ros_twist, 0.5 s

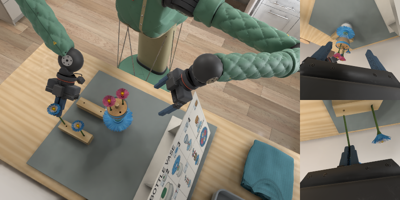R 838 115 1025, 75 17 -64, -23 97 0, 5. L 612 421 1129, 38 -43 -82, 76 65 0, 100. Base. Camera 976 545 1807, -44 -20 -88, -55 83 9

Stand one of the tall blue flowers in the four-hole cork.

right_twist: {linear: {x: -0.016, y: 0.023, z: 0.240}, angular: {x: 0.00, y: 0.01, z: 0.32}}
right_gripper: {position: 0.000}
left_twist: {linear: {x: 0.000, y: 0.000, z: 0.000}, angular: {x: 0.00, y: 0.00, z: 0.00}}
left_gripper: {position: 0.100}
cmd_vel: {linear: {x: 0.000, y: 0.000}, angular: {z: 0.000}}
